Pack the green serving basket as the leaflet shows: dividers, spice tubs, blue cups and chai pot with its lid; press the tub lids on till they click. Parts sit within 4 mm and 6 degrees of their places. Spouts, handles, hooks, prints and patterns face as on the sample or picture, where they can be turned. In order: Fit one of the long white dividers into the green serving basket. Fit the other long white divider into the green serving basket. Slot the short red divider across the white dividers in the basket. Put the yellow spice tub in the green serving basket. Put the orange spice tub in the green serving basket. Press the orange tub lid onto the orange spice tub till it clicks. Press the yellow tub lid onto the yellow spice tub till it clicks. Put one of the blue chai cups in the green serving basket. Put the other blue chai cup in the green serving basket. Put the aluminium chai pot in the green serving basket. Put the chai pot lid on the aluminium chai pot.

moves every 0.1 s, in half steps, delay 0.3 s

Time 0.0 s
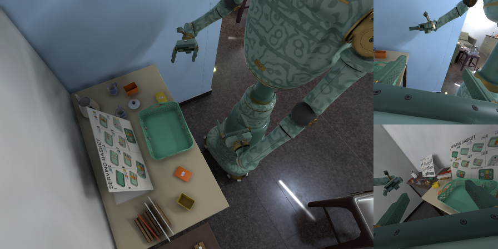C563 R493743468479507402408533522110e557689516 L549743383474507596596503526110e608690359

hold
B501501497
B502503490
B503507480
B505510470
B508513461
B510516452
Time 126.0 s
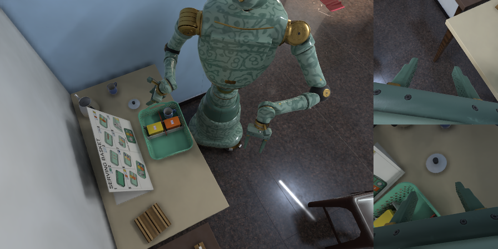C563 R441795443441579513522500598075e478763508 L583784358481577439404499529068e662739416

R423498531499536498500
R422502529499538498500
R422504529500538500500
R422506529500536500500e457490467
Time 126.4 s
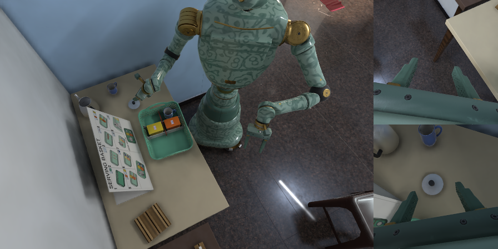C563 R425794450448580529548500588075e479765502 L583784358481577439404499529068e662739416

R422508529498536501500e450484471
R422510529497538499500e448478467
R424514528497538499500e447474465
R424516528498536501500
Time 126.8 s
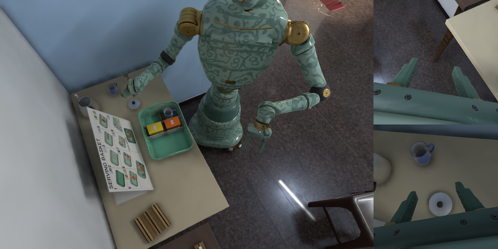C563 R408796457459581542571499571075e472764493 L583784358481577439404499529068e662740416

R426516527498534501500
R431514524498532501500
R446510518498526501500
R464506513498518501500
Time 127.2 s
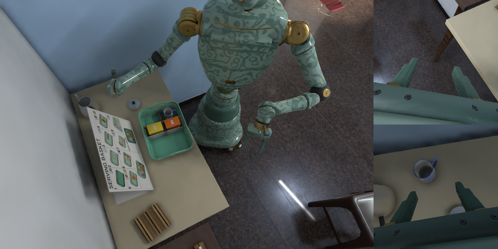C563 R392799463473582550588499548075e461759486 L583784358481577439404499529068e662740416

R481502506
hold
hold
R500500500
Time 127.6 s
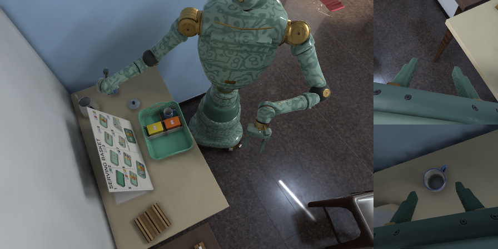C563 R382801466483583553595499532075e450751480 L583784358481577439404499529068e662740416

R499502503
R496514514501494502500
R492530527501490502500
R489540534500490500500
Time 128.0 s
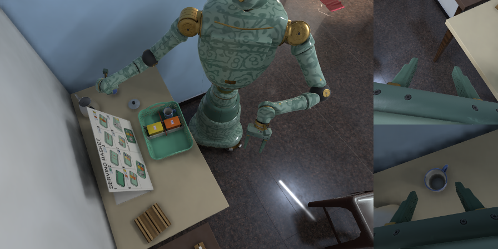C563 R381802467482583553595500532075e450750480 L583784358481577439404499529068e662740416

R489544534
R489538526500498500500
R492526518
R496514509
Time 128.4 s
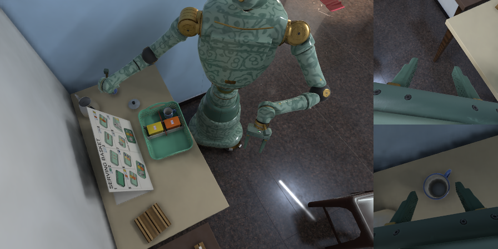C563 R379810473479583552593500538075e449750485 L583784358481577439404499529068e662740416

R500504504
hold
hold
hold
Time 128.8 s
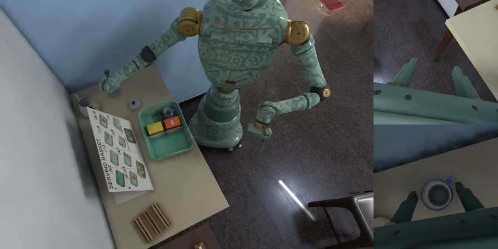C563 R378814475479583552592500538075e448749485 L583784358481577439404499529068e662740416

R500498500500500500472
hold
hold
hold
hold
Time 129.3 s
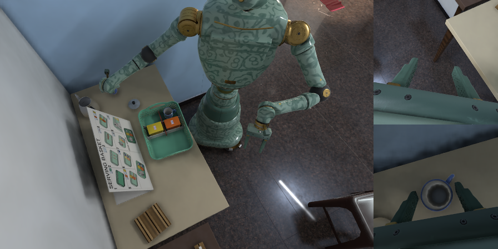C563 R378813475479583552592500538058e448749485 L583784358481577439404499529068e662740416

R500500500500500500493
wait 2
R502480499
R504464498499498498500
R508466493496490497500
R516478487494484497500
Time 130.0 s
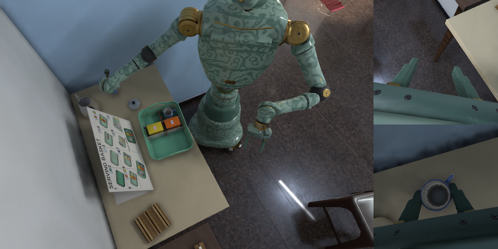C563 R378813475479583552592500538054e448749485 L583784358481577439404499529068e662740416

R522486479490476494500
R527488474486470492500
R531488474486468492500
R532488471488468491500
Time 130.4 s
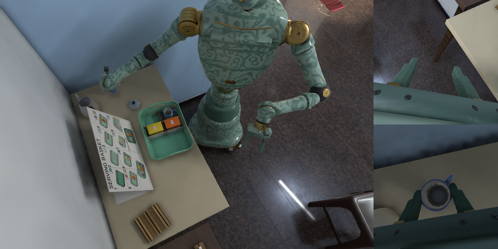C563 R380807473476585547589500546054e450751490 L583784358481577439404499529068e662740416

R534490470489466488500
R534490470489466488500
R534488470490466490500
R534486470492466489500
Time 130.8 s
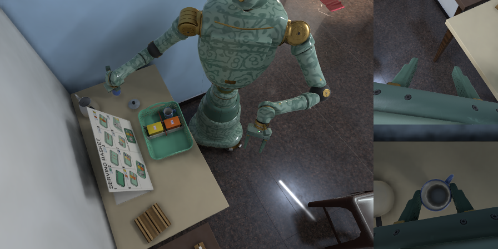C563 R388804466472591530572500569054e456753499 L583784358481577439404499529068e662740416

R535488472493464488500
R537488471494464489500
R537488471494464489500
R537488471495464491500
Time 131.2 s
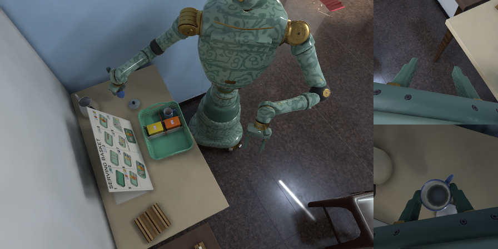C563 R395801459473595517552500586054e458753504 L583784358481577439404499529068e662740416

R537486471498464492500
R537486471498464492500
R535486472499464494500
R537486473500464496500
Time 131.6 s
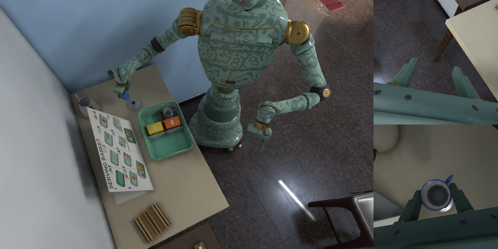C563 R403799453476597507526500597054e459753508 L583784358481577439404499529068e662740416

R537486473499462498500
R537484471498462501500
R535484472499464503500e502500504
R535486472499464503500e503500501
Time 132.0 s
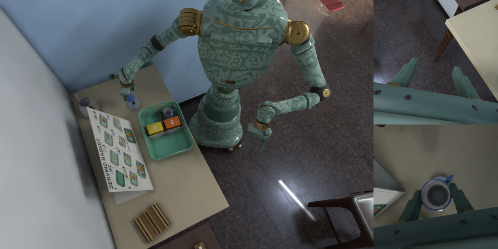C563 R410796447478598501502499600054e458752509 L583784358481577439404499529068e662740416

R536486469499462503500e502500504
R534484470498462505500
R534484470497464506500
R535486472495464507500
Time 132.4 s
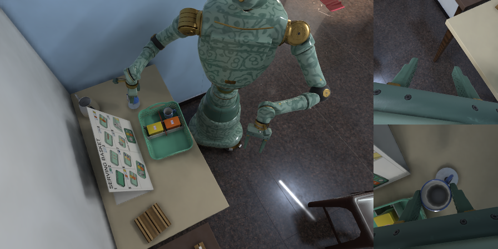C563 R418793441477597494474500597054e459751510 L583784358481577439404499529068e662740416

R535488472493464508500
R535488472491464509500
R534490470491466509500
R534492470491466509500e512504509
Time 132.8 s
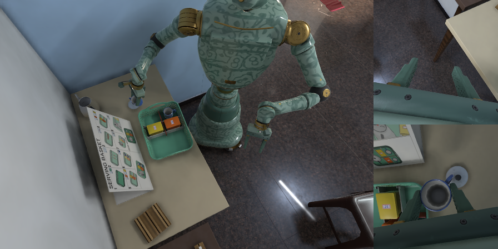C563 R425790435474595485449499586054e459751512 L583784358481577439404499529068e662740416

R534492470490466510500
R534494470487466509500
R534500470487466509500
R535510472487466509500
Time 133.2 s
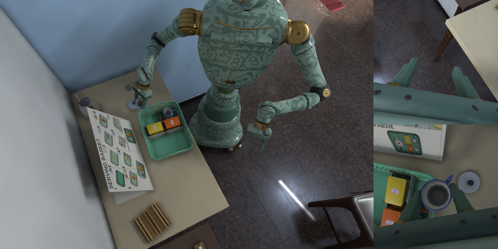C563 R433788428472592472428500570054e460751514 L583784358481577439404499529068e662739416

R533522473486468508500e520506516
R532534476485470506500
R526538481489476504500
R518534488492484502500
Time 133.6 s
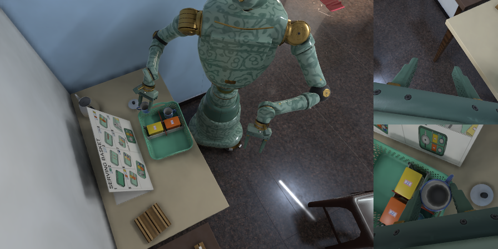C563 R441790421476586455412499547054e463751517 L583784358481577439404499529068e662740416

R508520493496492500500
R502508499
hold
hold
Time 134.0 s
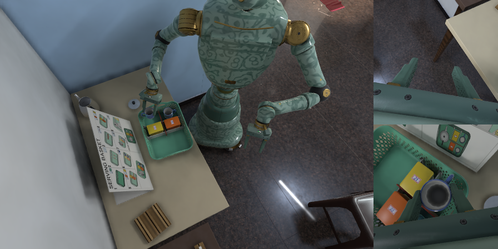C563 R445797418480582447406500535054e465751519 L583784358481577439404499529068e662740416

R503522501498500501500
R504546500e524516498
R502556499e527520495
R500554500
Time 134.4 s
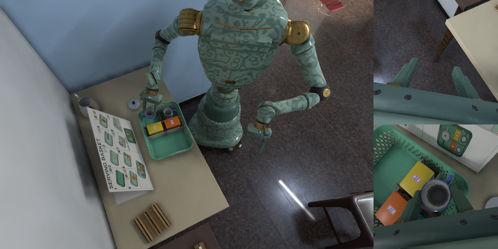C563 R445798417480582446406500535054e466751519 L583784358481577439404499529068e662740416

R501544502
R501532502
R501516502
hold
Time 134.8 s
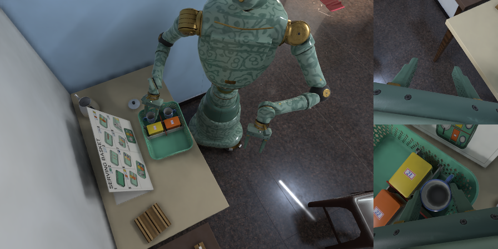C563 R445811417480582446406500534054e470755518 L583784358481577439404499529068e662740416

hold
hold
R501506502500502500511
hold
R500506500502500499500
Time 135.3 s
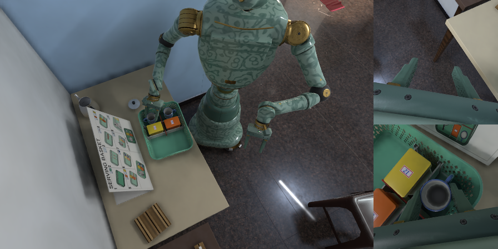C563 R445812417480581446406500534054e470755517 L583784358481577439404499529068e662740416

hold
hold
hold
R504488507
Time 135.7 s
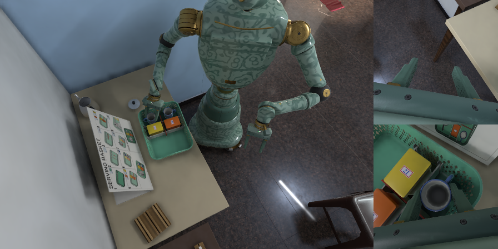C563 R445813417479582446406499535064e471756517 L583784358481577439404499529068e662740416

R508470519
R505450527498500501500e502480533
R499434528498502501500e499476535
R481430524498510501500e493480524
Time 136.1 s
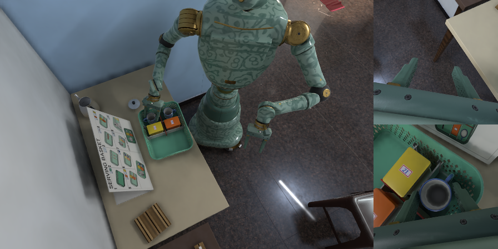C563 R446812418480582446406499535065e471755518 L583784358481577439404499529068e662740416

R450432516498522501500e489488508
R424440512498532501500e485496494
R413448511498536501500e484500484
R411452512498538501528e483504477
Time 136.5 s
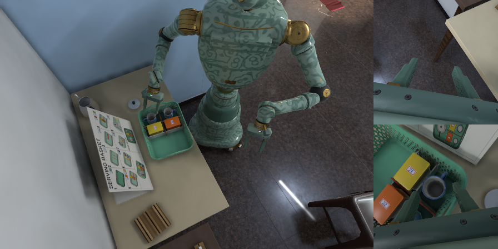C563 R445800423477581446407499538065e470751524 L583784358481577439404499529068e662740416

R411452512499538503500e480506472
R409452513499538503500e476504468
R406452512499538503500e472502465
R411454512499536503500e470500462
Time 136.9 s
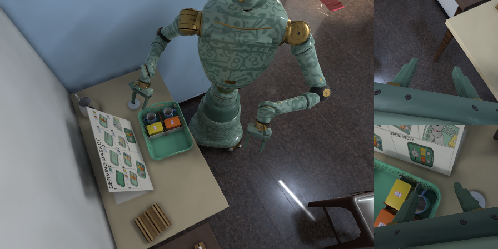C563 R425786426463580453422500563093e466750520 L583784358481577439404499529068e662740416

R412454514499538503500e466498459
R410452515499538503500e463494457
R412452514499538503500e461490453
R412458514499538503500e462488452
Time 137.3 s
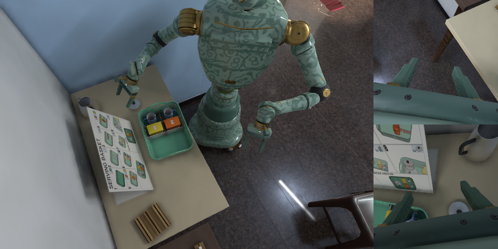C563 R408778429452579463439500580093e461751515 L583784358481577439404499529068e662739416

R413466516500538504500e462484452
R413480516500538504500e465482453
R413500516500536504500e468482454
R415522515500536504500
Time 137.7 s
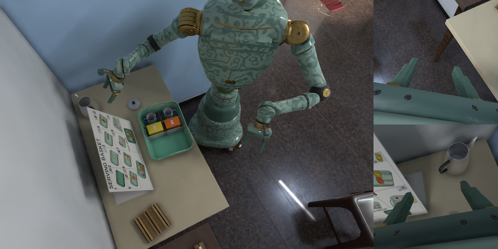C563 R388768432442579478465500593093e452748505 L583784358481577439404499529068e662739416

R419546515500534504500
R432566512499530503500
R451580511501522502500
R467578507501514502500
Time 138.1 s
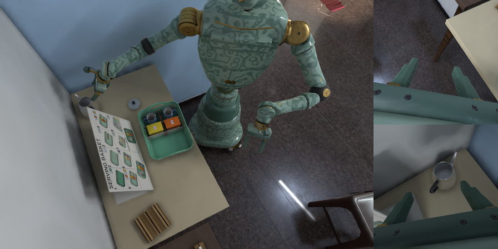C563 R367769436437577497495500600093e444744492 L583784358481577439404499529068e662740416

R480562504499508503500
R489538501499504503500
R498518501
hold
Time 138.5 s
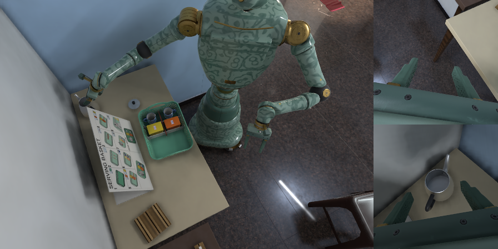C563 R358783437437577506510500599093e442742487 L583784358481577439404499529068e662740416

hold
hold
hold
R485514501500502500500
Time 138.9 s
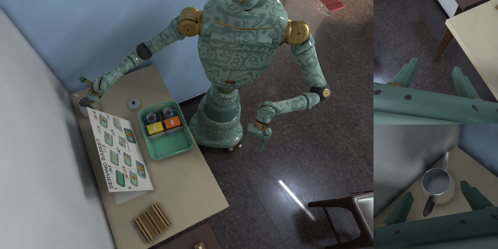C563 R356788438436576508512500599093e443743485 L583784358481577439404499529068e662740416

R468528504
R461536503498500501500
R462538505498500501500
R469534506
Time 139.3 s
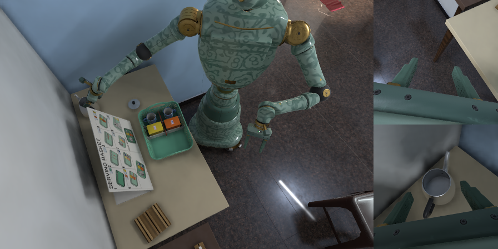C563 R354790438436576508513500599093e442742484 L583784358481577439404499529068e662740416

R477524504
R488512502
hold
hold
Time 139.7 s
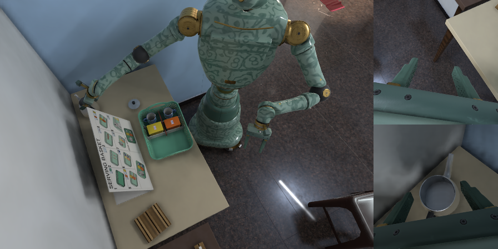C563 R347798439436576508513501599093e440738475 L583784358481577439404499529068e662740416

R501500502500500500466
R500500500
hold
hold
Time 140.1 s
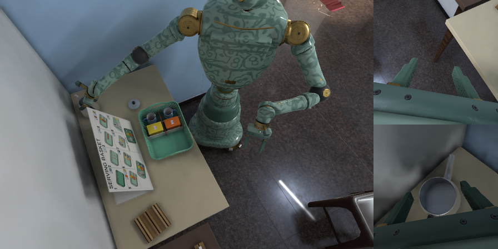C563 R346799439436576508513501599089e439737473 L583784358481577439404499529068e662740416

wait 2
R503478501
R507458501
R528446501500494500500
R555442500500490500500e516524580
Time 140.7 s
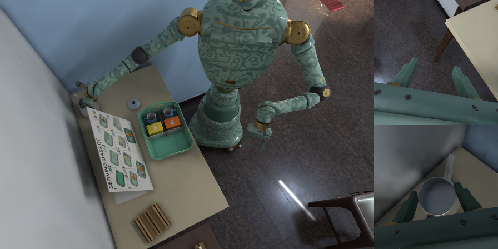C563 R345799439436576508513501599071e439737472 L583784358481577439404499529068e662740416

R578436501500486500500e525530584
R587432500500484500500e531528577
R591432500500482500500e533524564
R590434499500484500500
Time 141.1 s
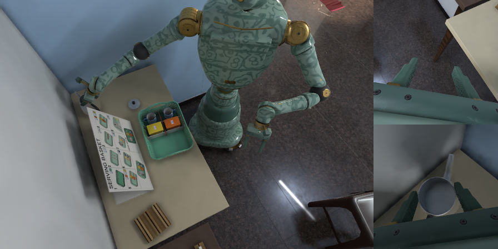C563 R354788439436577504508501600071e442742489 L583784358481577439404499529068e662740416

R591432496500484500500
R592432493500482500500
R593434490500482500500
R595438487500482500500
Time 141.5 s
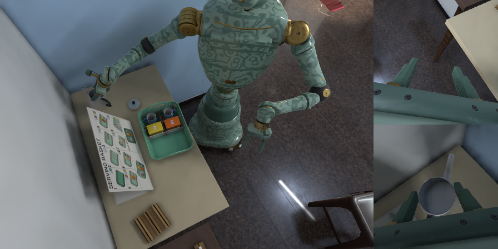C563 R371775438436576497497501600071e447746499 L583784358481577439404499529068e662739416

R599454480499480498500
R605476475501478497500e527524499
R608498468502478499500e529526498
R608514459500476500500e527522499
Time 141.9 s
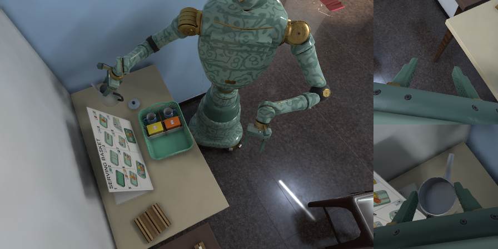C563 R394760436437576487481501598071e454750504 L583784358481577439404499529068e662739416

R605524454499476498500e525520496
R602526449499476498500e522518486
R598526442499478498500
R597524436500476500500
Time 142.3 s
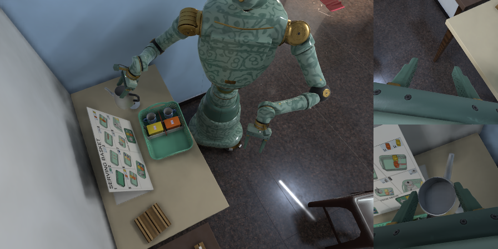C563 R413760430439577479467500595071e458754504 L583784358481577439404499529068e662740416

R593524429499476498500
R589524426501476497500
R585524422501478497500
R581524419500478500500e519518435
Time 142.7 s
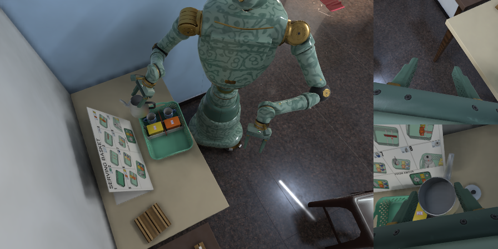C563 R437767416445577468450500587071e462758496 L583784358481577439404499529068e662740416

R580524417499478498500e521514434
R578522417499478498500e518508433
R573522417499478498500e517504431
R564520422500480500500
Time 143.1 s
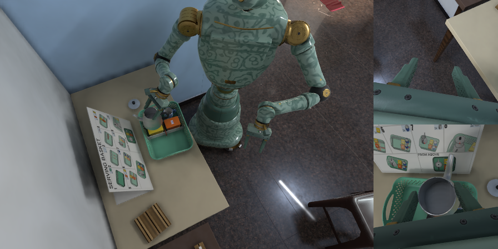C563 R452772401450577461438500579071e465761485 L583784358481577439404499529068e662740416

R552514437500484500500
R538508457499490498500
R520504478499494498500
hold
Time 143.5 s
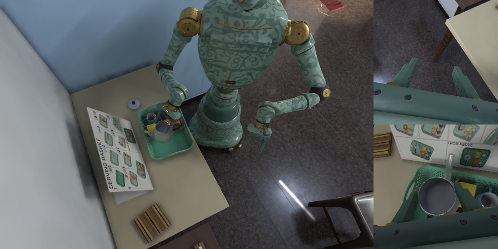C563 R468777383456578455427499569071e469763471 L583784358481577439404499529068e662740416

R500498500
hold
R501500502
R501518502499500498500
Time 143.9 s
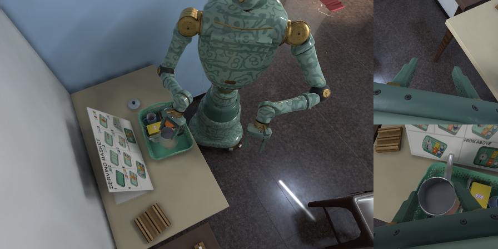C563 R473778377459578452424500565071e470762466 L583784358481577439404499529068e662740416

R502540504
R502558504499500498500
R501566502
R501560502
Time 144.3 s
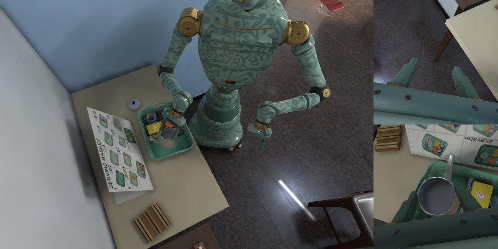C563 R473781377460578452424501565071e470762467 L583784358481577439404499529068e662740416

R501548502
R501536502
R501524502
R501512502
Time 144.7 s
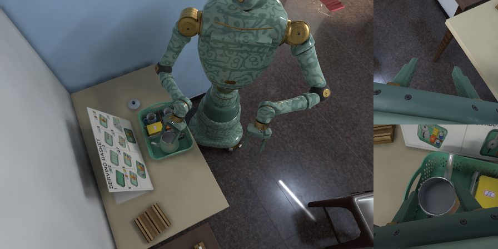C563 R473795377460578452424502565071e467762470 L583784358481577439404499529068e662740416

hold
hold
R502500504
R502496504
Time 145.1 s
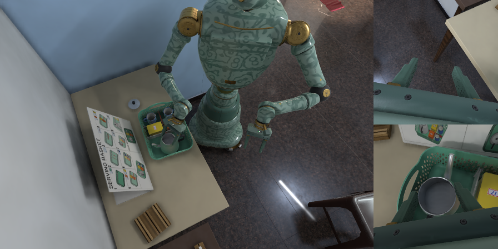C563 R473799377460578451424502565071e467762471 L583784358481577439404499529068e662740416

R502498504
R504502503
hold
hold
hold
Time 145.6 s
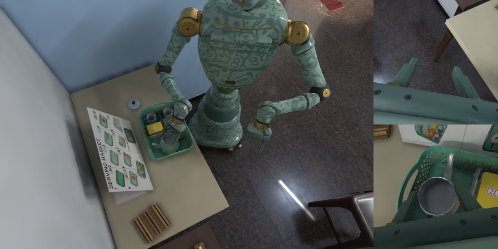C563 R473799378460578452424502565071e467762471 L583784358481577439404499529068e662740416

R501504502502500499514
hold
hold
R500498500
R506488506
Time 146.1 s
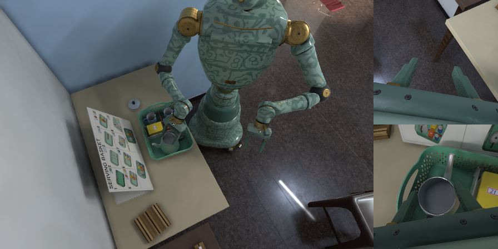C563 R473799378460578452424502565085e467762471 L583784358481577439404499529068e662740416

R513472516498500501500
R513462527498502501500
R506462536498506501500
R486472546500512500500
